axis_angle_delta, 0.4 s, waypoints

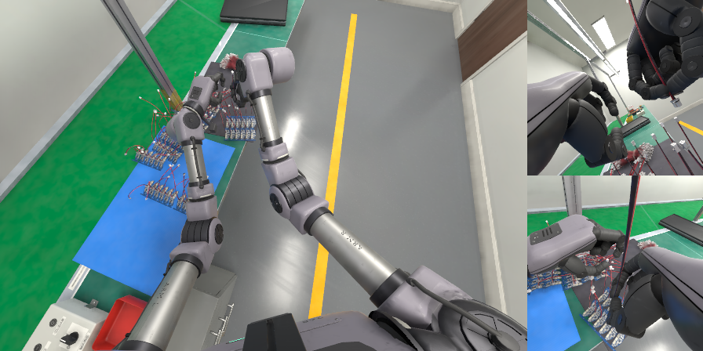R 675 -18 227, -10 40 -91, 99 15 -5, 0, tips 15 39 108, 21 51 109, 5 44 65, -12 42 58, -28 39 52. L 754 22 224, 62 -50 -60, -54 28 -79, 8, tips 16 -30 108, 22 -62 109, 5 -44 74, -11 -40 66, -27 -38 59. Base. Camera 215 -12 700, 35 -8 -93, -21 -98 0

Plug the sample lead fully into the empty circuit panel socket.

right position: 1.5 -1.5 0.0; rotation: 0.03 0.18 -0.98 18.6; thumb: 0.1 0.4 -0.2; index: 0.0 -0.3 -0.3; middle: 0.0 0.0 0.0; ring: 0.0 -0.1 0.1; little: 0.0 -0.1 0.1
left position: 0.0 0.0 0.0; gripper: 0.8; thumb: 0.0 0.0 0.0; index: 0.0 0.1 0.0; middle: 0.0 0.0 0.0; ring: 0.0 0.0 0.0; little: 0.0 0.0 0.0
base: 0.0 0.0 0.0
